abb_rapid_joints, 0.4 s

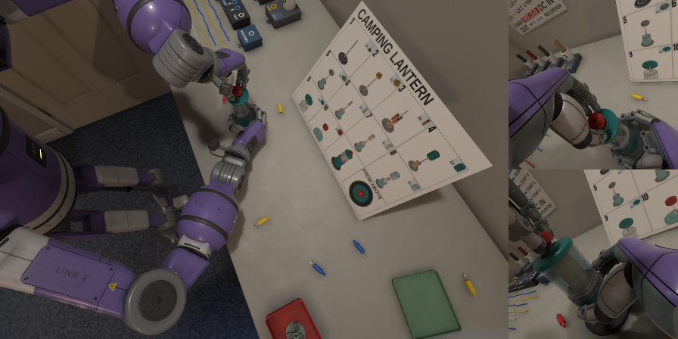R joints 69 45 -82 93 64 2 71, 522 -13 53, -1 93 -38, 100 1 -1, 49, tips 15 15 124, 24 79 125, 7 79 125, -10 43 56. L joints 112 10 -95 93 58 -103 120, 522 -7 160, 0 -1 -100, -77 -64 1, 30, tips 15 -24 125, 24 -69 125, 6 -70 125, -10 -40 66. Torso joints 467. Base. Camera 456 -400 681, 5 32 -94, 92 -37 -8
T_ROB_R: MoveAbsJ [69.4,44.8,-81.9,92.8,64.4,2.4,70.6], vmax, fine, tool0;
T_ROB_R: g_MoveTo 49.2;
T_ROB_R: Set_thumb [15.3,14.8,124.3];
T_ROB_R: Set_index [24.2,78.9,125.3];
T_ROB_R: Set_middle [6.9,79.0,125.0];
T_ROB_R: Set_ring [-9.8,42.7,55.7];
T_ROB_L: MoveAbsJ [111.6,10.4,-95.4,92.5,58.3,-103.3,119.8], vmax, fine, tool0;
T_ROB_L: g_MoveTo 30.4;
T_ROB_L: Set_thumb [15.4,-24.1,124.5];
T_ROB_L: Set_index [23.5,-69.2,125.4];
T_ROB_L: Set_middle [6.1,-69.8,125.3];
T_ROB_L: Set_ring [-9.9,-40.2,65.9];
Set_torso [467.5];
Set_base [0.0,0.0,0.0];

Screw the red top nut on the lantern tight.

T_ROB_R: MoveAbsJ [69.2,44.9,-81.7,93.0,64.4,2.1,70.3], vmax, fine, tool0;
T_ROB_R: g_MoveTo 33.9;
T_ROB_R: Set_thumb [15.3,44.8,117.3];
T_ROB_R: Set_index [22.5,65.8,123.4];
T_ROB_R: Set_middle [5.5,64.0,121.3];
T_ROB_R: Set_ring [-9.8,42.7,55.6];
T_ROB_L: MoveAbsJ [114.5,-6.9,-102.0,56.5,84.3,-115.7,155.2], vmax, fine, tool0;
T_ROB_L: g_MoveTo 19.7;
T_ROB_L: Set_thumb [15.4,-30.1,124.5];
T_ROB_L: Set_index [23.5,-64.2,125.4];
T_ROB_L: Set_middle [6.1,-64.8,125.3];
T_ROB_L: Set_ring [-9.8,-40.2,66.0];
Set_base [0.0,-0.2,0.0];
